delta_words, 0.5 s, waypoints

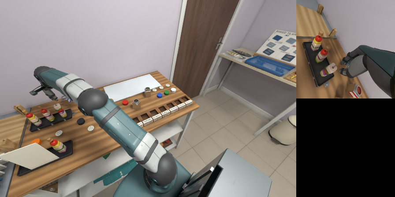R -597 492 512, 0 100 0, -85 0 53, 10, tips 15 33 124, 24 57 126, 6 58 125. Base. Head -42 44. Camera 1521, 0 69 72, 100 0 0

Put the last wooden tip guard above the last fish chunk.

R left 10 down 1 near 16 ccw 1 close 10t502508498i499495498m500498499 B500500499
